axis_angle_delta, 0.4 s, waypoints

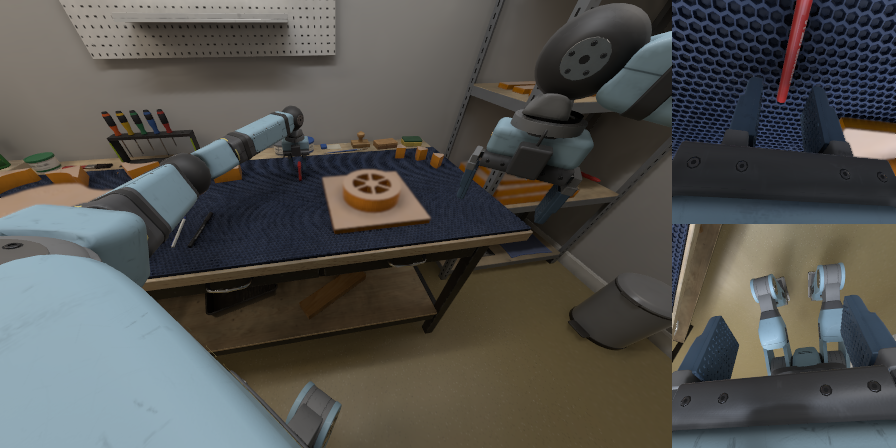R 511 7 266, 0 0 -100, 0 -100 0, 94. L 708 640 53, 0 0 -100, 70 -72 0, 37. Camera 135 49 463, 61 44 -66, 58 -81 0

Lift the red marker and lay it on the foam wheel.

right position: 0.0 0.0 0.0
left position: 0.3 -0.1 -2.4; rotation: 0.56 -0.09 -0.82 0.6
